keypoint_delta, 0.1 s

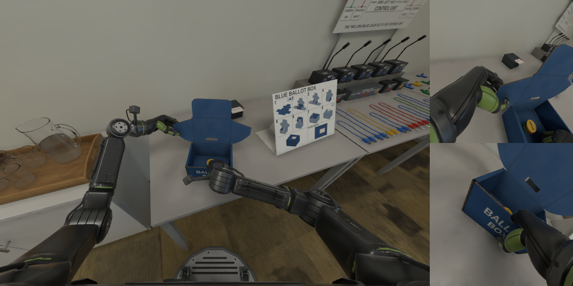R -4 556 326, -2 100 7, -7 -7 100, 0, tips 15 37 123, 21 50 124, 2 48 123, -12 46 121, -27 50 110. L -159 416 482, 84 55 -1, -3 3 -100, 24, tips 15 -27 124, 21 -65 125, 4 -66 125, -13 -66 122, -28 -68 109. Base. Head 0 46. Camera 572, 0 72 69, 100 0 0

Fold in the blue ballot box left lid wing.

R500512500502499496502500496t505538479i497481490m502493496r501497498l500500500 L502500500501500504500501494t500498500i500502500m500502500r500500500l500500500 B500500500 E499500
